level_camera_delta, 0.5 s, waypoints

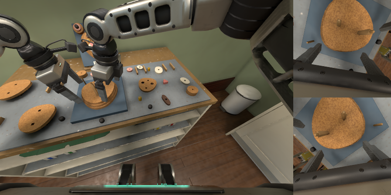R -142 275 284, -18 98 4, 19 0 98, 110. L -268 276 272, 21 97 8, 39 -1 -92, 110. Base. Head 0 50. Camera 354, 0 77 64, 100 0 0

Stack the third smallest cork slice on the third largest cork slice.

R500490500500500500500 L500489500 B500500500
